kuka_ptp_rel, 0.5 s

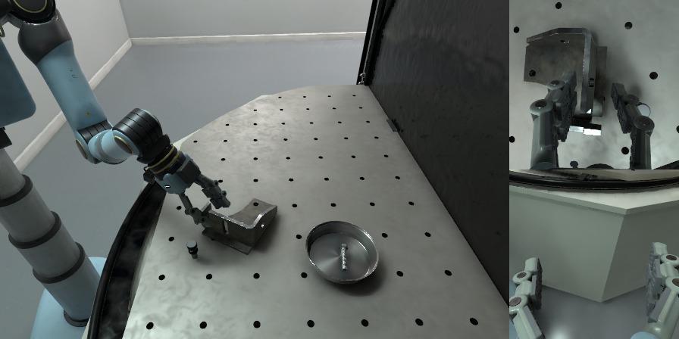R joints -2 42 80 -65 65 -97, 457 -341 931, 48 81 -34, 88 -47 10, 104. L joints 24 -1 102 -19 -96 9, 566 302 998, 45 30 -84, 31 -94 -17, 40. Torso joints 538. Camera 956 48 1500, -55 53 -64, 71 71 -2

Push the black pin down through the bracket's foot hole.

R: PTP_REL {A1 -0.04, A2 0.02, A3 0.05, A4 0.02, A5 -0.03, A6 0.00}
L: PTP_REL {A1 -0.68, A2 0.24, A3 3.63, A4 15.20, A5 -4.54, A6 -8.39}
